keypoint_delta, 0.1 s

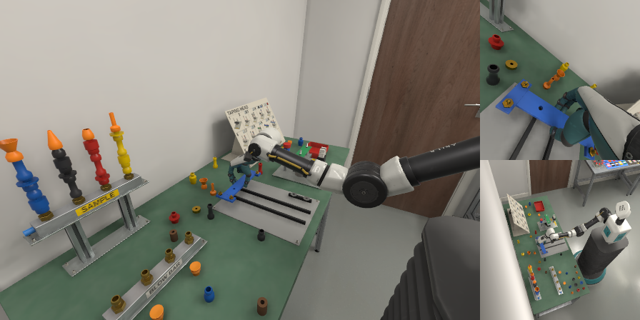R -6 455 718, 0 100 0, -85 0 53, 32, tips 15 23 124, 24 69 126, 7 70 125, -10 40 61, -21 40 55. Base. Camera 510, -1 44 90, 100 1 0

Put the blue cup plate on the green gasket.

R536461519487500507512500491t503535487i497480494m499483493r500500498l500500499 B500500500
